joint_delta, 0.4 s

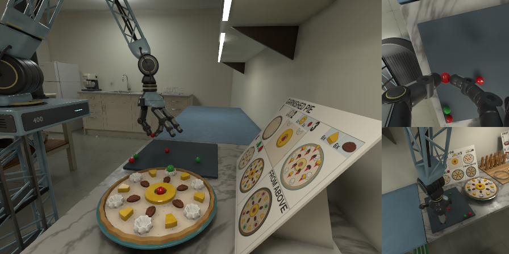R joints -21 22 -5 132 1 24 36, 516 129 86, 4 -1 -100, 94 -35 4, 13, tips 0 -19 176, 30 122 160, 0 17 178, -30 118 162. Torso joints 522. Camera 714 -603 305, -4 97 -25, 100 5 3

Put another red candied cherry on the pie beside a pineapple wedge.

R612471497504503524382496t500501499i500501500m500498500r500500500
